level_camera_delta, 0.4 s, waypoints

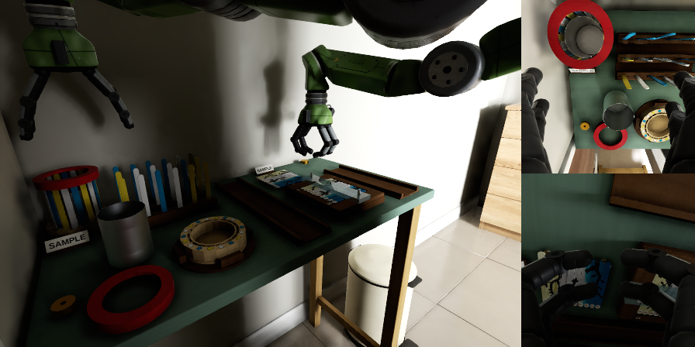R 145 212 751, -4 100 -5, 72 0 -69, 24, tips 18 -21 131, 18 19 130, -18 19 131, -18 -19 130. L -321 57 474, -9 98 15, 84 0 54, 126, tips 18 74 146, 18 -74 147, -18 -74 147, -18 74 147. Base. Camera 280, -1 33 95, 100 4 0

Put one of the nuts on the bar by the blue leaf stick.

R499500566499592503492t500506498i500494497m500493497r500507497 L500500500t500500500i500500500m500500500r500500500 B500500500
